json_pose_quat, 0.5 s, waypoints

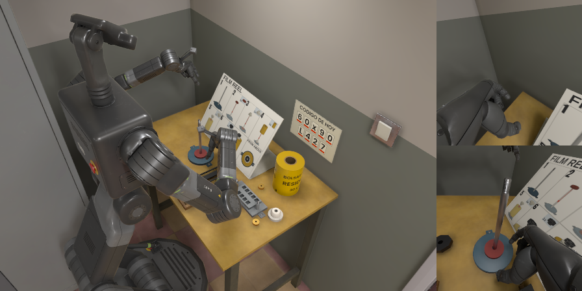R 402 77 60, -27 26 -93, 70 71 0, 43, tips 15 7 125, 15 86 125, 6 44 66, -10 42 59, -22 40 53. L 550 367 227, 42 -27 -87, -55 -84 0, 36, tips 15 -12 125, 16 -83 125, 6 -44 74, -10 -40 66, -22 -39 60. Base. Camera -234 -826 1097, 45 59 -67, 79 -61 0
{"right": {"position": [0.402, 0.077, 0.060], "rotation": [0.180, -0.372, -0.908, -0.071], "gripper": 0.043, "thumb": [0.015, 0.007, 0.125], "index": [0.015, 0.086, 0.125], "middle": [0.006, 0.044, 0.066], "ring": [-0.010, 0.042, 0.059], "little": [-0.022, 0.040, 0.053]}, "left": {"position": [0.550, 0.367, 0.227], "rotation": [0.073, 0.926, -0.275, 0.248], "gripper": 0.036, "thumb": [0.015, -0.012, 0.125], "index": [0.016, -0.083, 0.125], "middle": [0.006, -0.044, 0.074], "ring": [-0.010, -0.040, 0.066], "little": [-0.022, -0.039, 0.060]}, "base": [0.000, 0.000, 0.000]}

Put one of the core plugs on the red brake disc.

{"right": {"position": [0.421, -0.123, 0.104], "rotation": [0.179, -0.531, -0.820, -0.118], "gripper": 0.044, "thumb": [0.015, 0.006, 0.125], "index": [0.015, 0.087, 0.125], "middle": [0.006, 0.044, 0.073], "ring": [-0.010, 0.041, 0.066], "little": [-0.021, 0.039, 0.060]}, "left": {"position": [0.549, 0.367, 0.227], "thumb": [0.015, -0.011, 0.125], "middle": [0.006, -0.043, 0.074], "little": [-0.021, -0.039, 0.060]}}
